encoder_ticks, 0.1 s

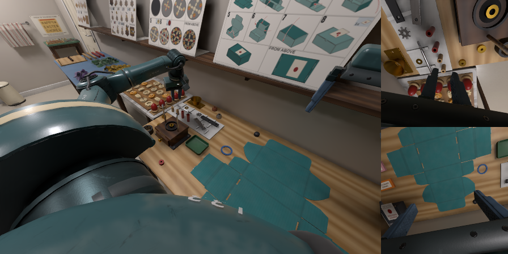R joints 120 17 -96 81 -62 97 -115, 455 -37 364, 0 0 -100, 0 100 0, 110. L joints 60 72 -53 87 -114 94 -106, 470 528 169, 11 23 -97, -90 44 0, 25. Torso joints 442. Base. Head 44 44. Camera 89 57 533, 52 49 -70, 69 -72 0
3415,2237,952,2975,1344,3149,739,110,2728,2869,1450,3038,755,3118,841,25,442,0,0,2048,2546,2553

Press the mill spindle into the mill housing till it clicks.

3414,2237,952,2974,1345,3149,738,110,2730,2786,1426,2931,672,3093,912,25,442,0,0,2048,2546,2553
